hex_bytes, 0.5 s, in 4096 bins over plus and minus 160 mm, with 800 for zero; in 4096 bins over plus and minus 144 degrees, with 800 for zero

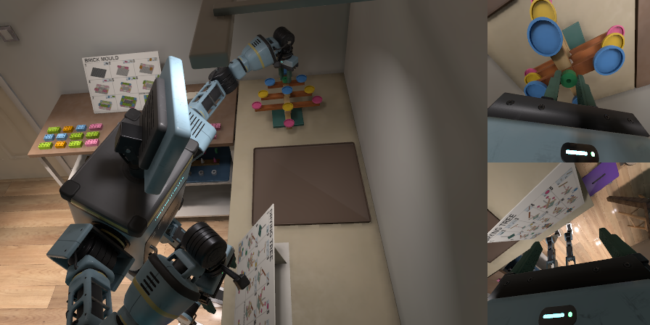R -163 871 367, 0 100 0, -40 0 -92, 110. L 61 1039 1391, -1 100 1, -78 -1 62, 29. Base. Camera 1274, -9 75 66, 99 12 0

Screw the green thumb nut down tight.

8008008008008008000007F87FD8058007FE7E5A56800800800
